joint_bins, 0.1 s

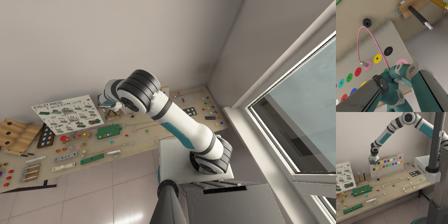R joints -57 49 87 -39 31 78, 502 527 253, 45 8 -89, 88 16 45, 31, tips 0 28 100, 6 -1 143, 14 16 145, -11 18 148, -9 -1 144. Torso joints 869. Base. Camera 5 185 997, 48 -4 -88, -8 -100 0

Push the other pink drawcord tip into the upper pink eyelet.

129 134 125 124 125 132 46 128 128 128 128 128 128 128 128 128 128 128 128 128 128 128 128 128 128 128
